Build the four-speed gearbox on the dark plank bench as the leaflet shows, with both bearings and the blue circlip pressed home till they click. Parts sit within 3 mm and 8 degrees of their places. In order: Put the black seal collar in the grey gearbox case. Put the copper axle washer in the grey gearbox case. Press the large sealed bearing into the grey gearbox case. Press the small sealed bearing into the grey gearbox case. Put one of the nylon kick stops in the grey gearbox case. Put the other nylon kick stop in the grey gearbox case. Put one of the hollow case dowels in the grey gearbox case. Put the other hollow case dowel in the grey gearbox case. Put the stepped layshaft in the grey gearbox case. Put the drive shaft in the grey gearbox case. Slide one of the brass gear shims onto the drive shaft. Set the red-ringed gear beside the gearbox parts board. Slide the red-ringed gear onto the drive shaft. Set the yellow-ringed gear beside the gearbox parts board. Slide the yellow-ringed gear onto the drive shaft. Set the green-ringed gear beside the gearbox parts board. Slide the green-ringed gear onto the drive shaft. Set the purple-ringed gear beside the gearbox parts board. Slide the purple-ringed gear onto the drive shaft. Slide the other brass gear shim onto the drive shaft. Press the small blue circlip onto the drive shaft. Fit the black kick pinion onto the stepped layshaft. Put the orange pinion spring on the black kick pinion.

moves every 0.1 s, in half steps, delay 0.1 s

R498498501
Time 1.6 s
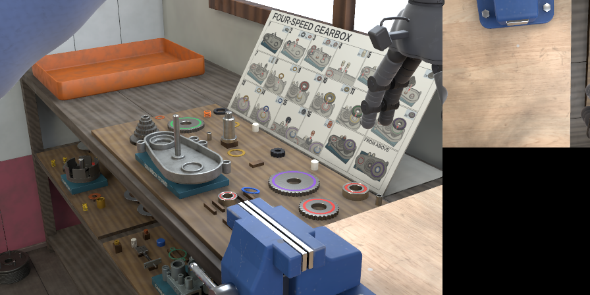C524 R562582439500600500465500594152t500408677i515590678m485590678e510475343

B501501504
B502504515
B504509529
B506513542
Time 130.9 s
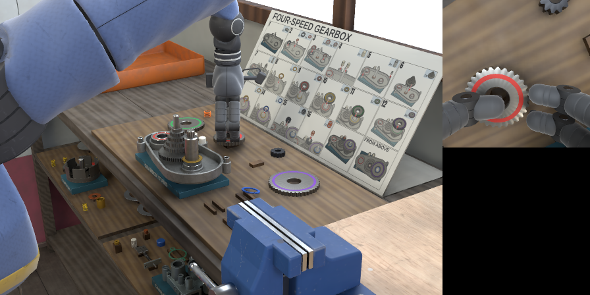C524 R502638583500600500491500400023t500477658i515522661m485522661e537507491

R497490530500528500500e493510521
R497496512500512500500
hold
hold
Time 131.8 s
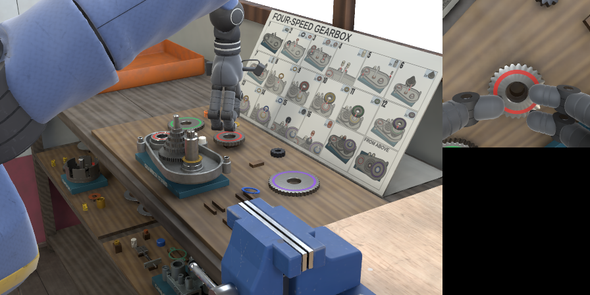C524 R502635588500600500471500404025t500475658i515523660m485523660e536508494

Rt500480518i500521517m500521517
Rt500486514
hold
hold
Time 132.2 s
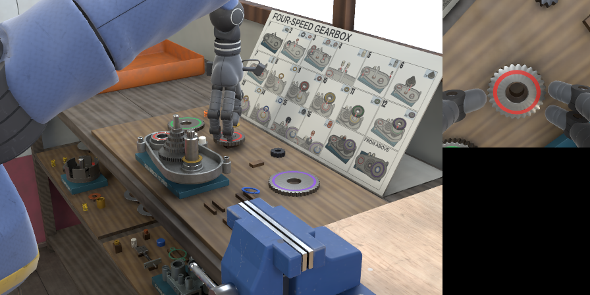C524 R502635588500600500471500404073t500452675i515547677m485548677e536508494

hold
Rt500499499
hold
R498502500
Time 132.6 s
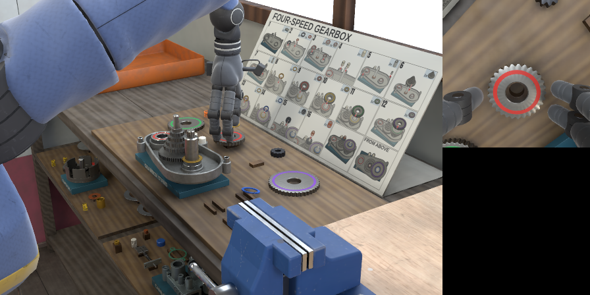C524 R502635588500600500471500404077t500450677i515549678m485549678e536508494

R496510499
R496516501
R498516501
R498516500
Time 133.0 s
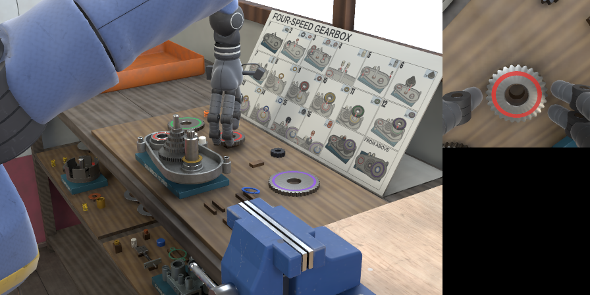C524 R502638588500600500471500404077t500449676i515549678m485549678e536509494

R496518499
R496514499
hold
hold
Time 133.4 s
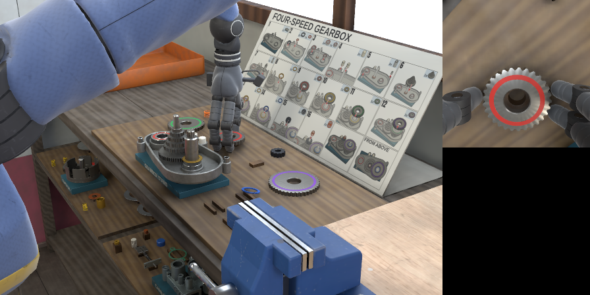C524 R502642588500600500471500404077t500449676i515549678m485549678e536512495

hold
hold
hold
R498496500
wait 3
Rt500505497i500495497m500495497
hold
Rt500506495i500495495m500494495
Rt500505494i500495493m500495493
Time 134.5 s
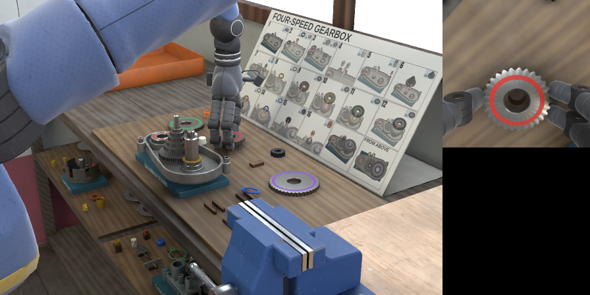C524 R502641588500600500471500404069t500453674i515545675m485545675e537512495

Rt500501499i500498497m500499499
Rt500505501i500497502m500497502
Rt500510501i500495503m500494503
Rt500514499i500491502m500491501
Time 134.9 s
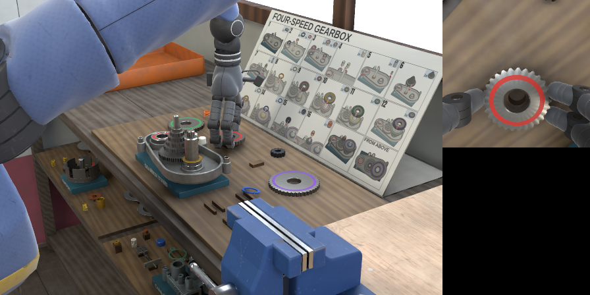C524 R502641588500600500471500404067t500454672i515544673m485544674e537512495

R497484497m500491499
R497458497t500513497i500491498m500491498
R490426481500502498500
R479402456500508500500e499446451
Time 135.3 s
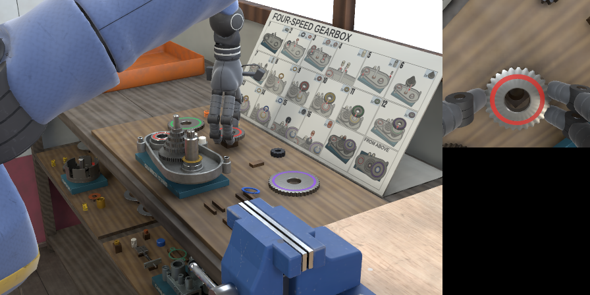C524 R502636588500600500471500404065t500456673i515543675m485543675e536510494

R468398427500512500500e506444432
R458412406500516500500e512454421
R454428391498518500500e516464415
R451440386498518501500e516472413
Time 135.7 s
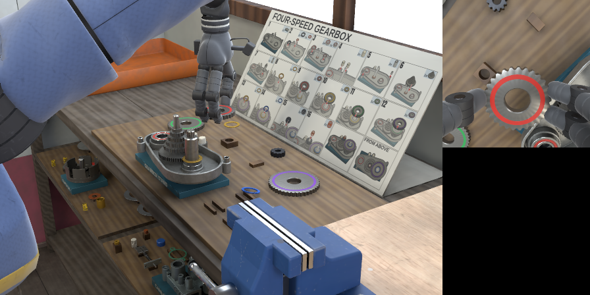C524 R495617571501600501462502408065t500456673i515543674m485543675e538498480

R450448381498518501500e514476413
R448454381498518501500e512480412
R454476397496514501500e512494433
R467514429496510501500e516514465
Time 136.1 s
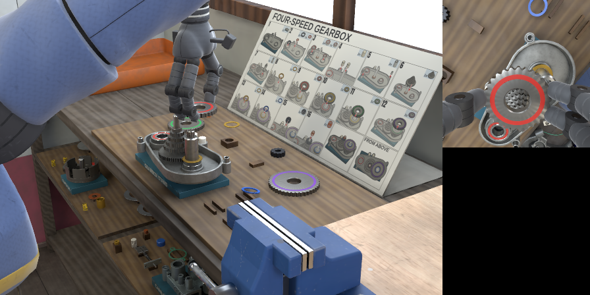C524 R485608547501600502450502413065t500456673i515543674m485543675e540492461

R480532461e517522490
R491520486e511516498
R495502497498500501500e505506497
Re503504495
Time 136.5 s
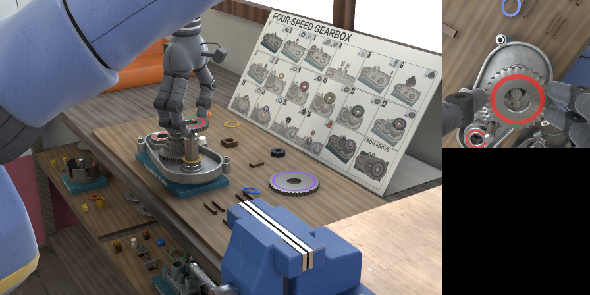C524 R482612539501600500448501415064t500456673i515543674m485543674e543494457

hold
hold
R500510502
R500524502
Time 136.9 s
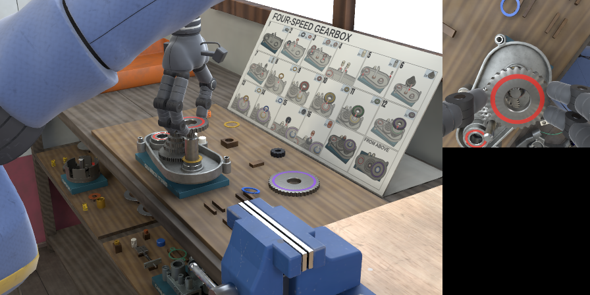C524 R482612539500600500448500415064t500456673i515543674m485543674e542494456

R498526500
R498522500
R496522499e507514506
R496524499e507516506
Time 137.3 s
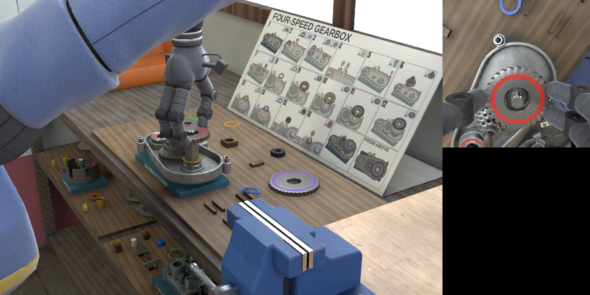C524 R482619539500600500448500415064t500456673i515543674m485543674e544498459

R498530500e510522509
R498538500e512528511
R498538500e512528511
R496532499e510524509
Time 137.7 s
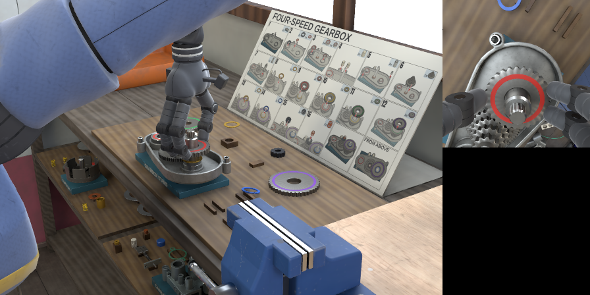C524 R482626540500600500448500415064t500456673i515543674m485543674e545501462

R496516499e508516502
Re505508497
hold
hold
R498500500t500509498i500493499m500493499
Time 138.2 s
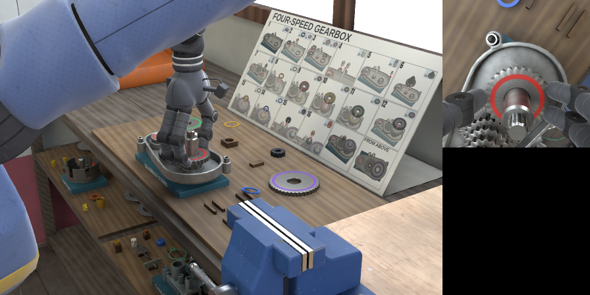C524 R482630539500600500448500415064t500456673i515543674m485543674e546504463

Rt500503500i500498500m500498500
Rt500499501i500501501m500501501
Rt500498504i500502504m500502504
Rt500497504i500503504m500503504
Ri500503503m500503503
Rt500498501
hold
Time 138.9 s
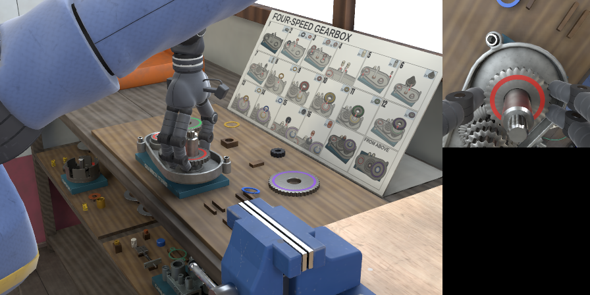C524 R482630539500600500448500415073t500452677i515547678m485547678e546504463

R496494499t500499500i500501500m500501500
R498482501t500499500
R498468501t500499500
R496456499i500501500
R496454499e493476478
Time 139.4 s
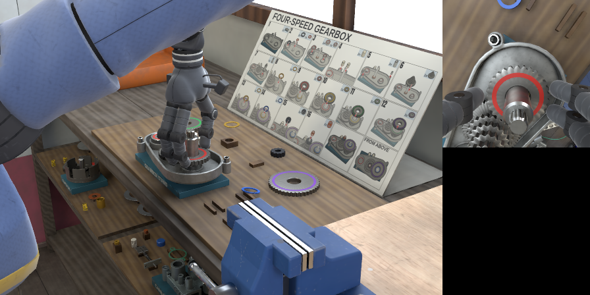C524 R482627540500600500448500415074t500451677i515548678m485548679e546503462

R498470500
R498488500
hold
hold
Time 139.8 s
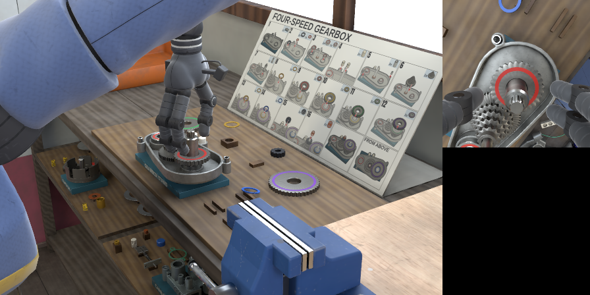C524 R482621539500600500448500415075t500451677i515548678m485548678e544499460

R509478490500498500500t500507492i500492490m500491489
R522460474500496500500t500511486i500488484m500488483
R545472447500490500500t500512483i500487483m500488483
R563502422500482500500t500511488i500489490m500490490e528526389
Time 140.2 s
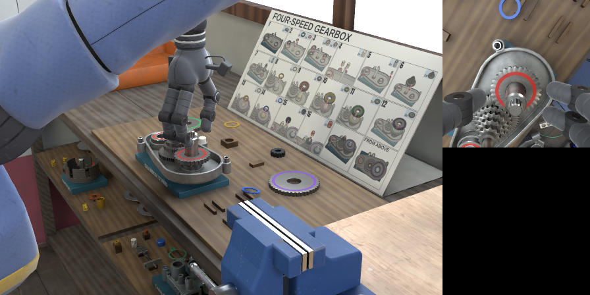C524 R485617537500600500449500414060t500457671i515540670m485539670e545498454

R573524408500478500500i500489496m500490497e531542376
R572530404500476500500i500490499m500494499e527552375
R568534403499476498500t500502500i500495500m500495500e523560376
R564536400499476498500t500503500i500496500m500496500e515564374
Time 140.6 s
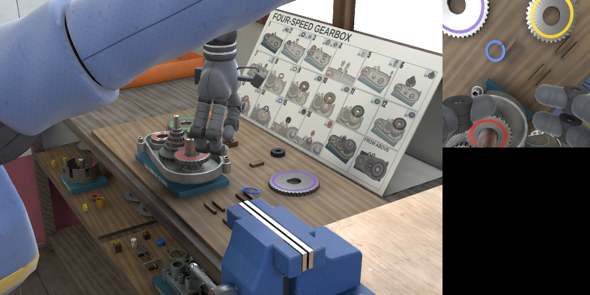C524 R499621519499600501462500407037t500468658i515527660m485528660e551505429

R558544401499476498500t500506500e511570375
R551550405499478498500t500503500i500499500m500500499e507574382
R535560428499484498500t500504499i500498499m500499499e505570417
R519562453499488498500t500499500i500499500m500499500e505556454
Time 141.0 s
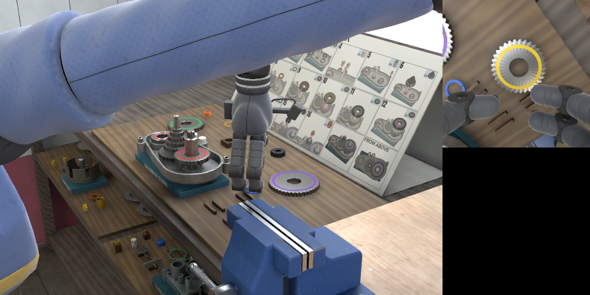C524 R512630499499600501479501402029t500473658i515523660m485524660e553520403

R507542479t500502499i500497499m500497499
Rt500502501i500501501m500499501
Rt500503499i500499499m500499499
Rt500501501i500502501m500501501
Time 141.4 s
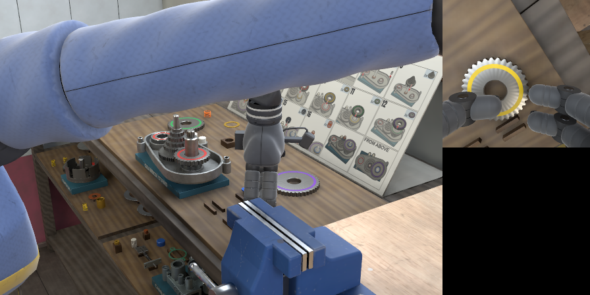C524 R515639493500600500484500401026t500474658i515522660m485523659e554527397

R498500500i500501500
R498516500
R499530498
R499534498
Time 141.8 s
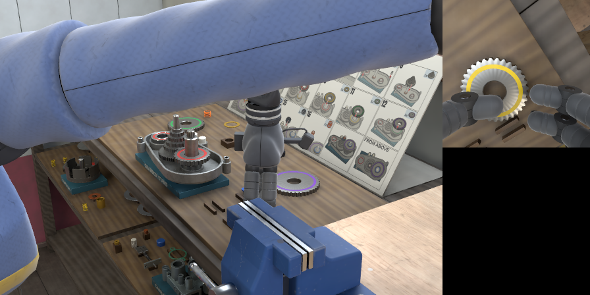C524 R515641492500600500484500401026t500475659i515523660m485523660e554527397

R498526500
R498514500
hold
hold
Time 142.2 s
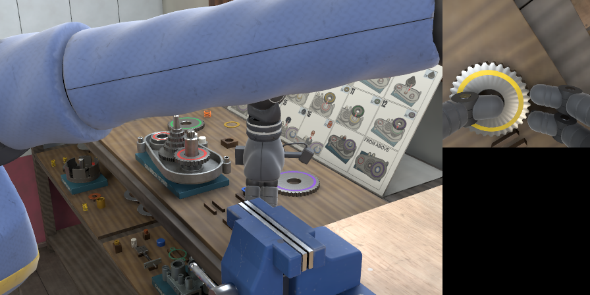C524 R516646492500600500484500401026t500475658i515523660m485523660e555530398

Rt500504500i500496500m500496500
Rt500505500i500495500m500495500
Ri500495500m500495500
R496500499t500499500i500495500m500495500
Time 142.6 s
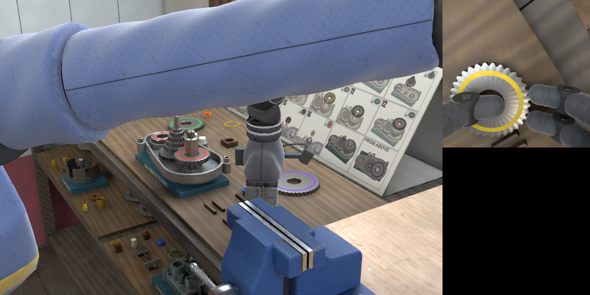C524 R516647492500600501484501401021t500477659i515521660m485521660e555530398

Rt500503498i500497498m500497498
Rt500511494i500491495m500491495
Rt500518490i500486492m500487492
Rt500520488i500484491m500485491
Rt500521488i500483491m500483491
hold
R496496499
R496474499e494486492
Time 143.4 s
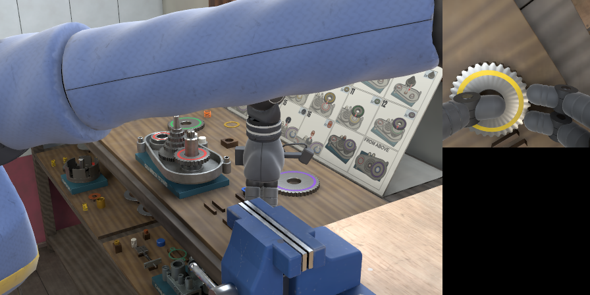C524 R516647492500600501484501401020t500477659i515520660m485519660e555530398

R497448503
R494420527500498500500
R488408553t500522485m500485492
R484418585498496500500e495432581
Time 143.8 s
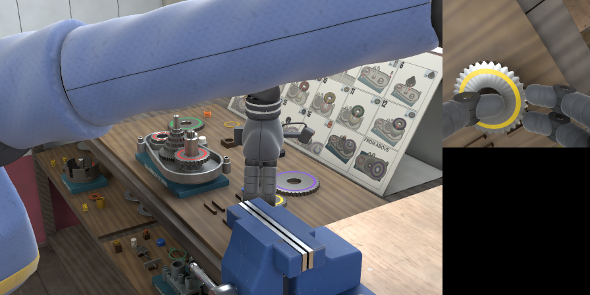C524 R515635496500600501485501401019t500476661i515518659m485517659e554525399

R482440611t500523483i500486493m500486493e497434610
R479464625500496500500e496446624
R479478625502494500500e494462622
R479482625502494500500e490470621
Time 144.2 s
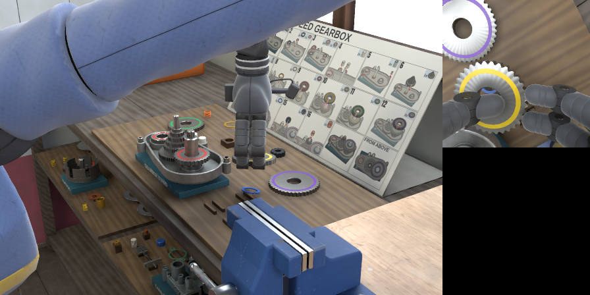C524 R511625519500600499488499401019t500476661i515518659m485517659e553511422

R477482626502494500500e487478618
R476482628504494499500e481482615
R479482626504494499500e476484611
R479486626e472490611
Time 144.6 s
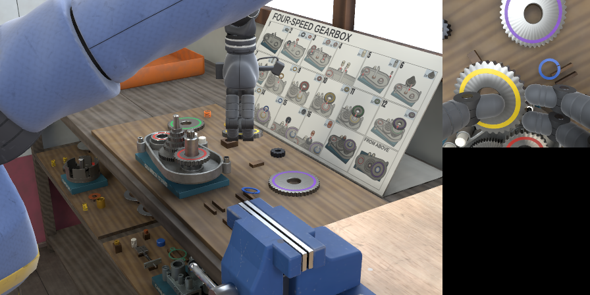C524 R507622545500600499492499400019t500476661i515518659m485517659e549504449

R479494626502496499500e472500611
R480512621502494499500e472512611
R482536613t500523482i500486494m500487494e476526603
R487564583504496499500e487544583
